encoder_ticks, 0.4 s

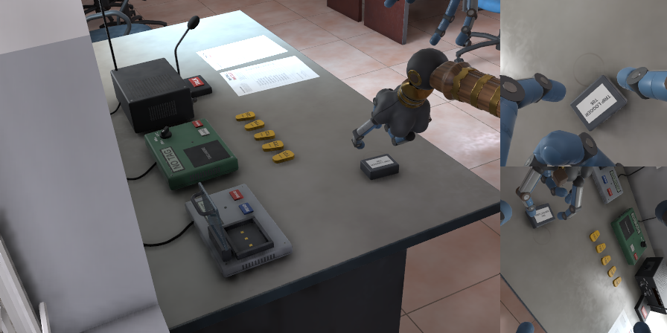R joints 26 0 9 118 49 -104 10, 571 -328 334, 49 55 -68, 84 -50 20, 195, tips 0 -110 179, 109 0 179, 0 109 179, -109 0 179. L joints -4 8 -29 85 14 -61 70, 619 -131 106, 33 -41 -85, -78 -63 0, 105, tips 0 62 179, 40 0 179, 0 -62 179, 26 0 114. Torso joints 587. Camera 436 1052 830, 35 -75 -56, -93 -37 -8
2339,2047,2151,3395,2605,866,2157,195,0,-110,179,109,0,179,0,109,179,-109,0,179,1997,2139,1713,3012,2209,1352,2848,105,0,62,179,40,0,179,0,-62,179,26,0,114,587

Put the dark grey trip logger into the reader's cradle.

2329,2051,2163,3398,2608,859,2162,195,0,-110,179,109,0,179,0,109,179,-109,0,179,1998,2139,1713,3012,2209,1352,2848,106,0,63,179,40,0,179,0,-62,179,25,0,113,582
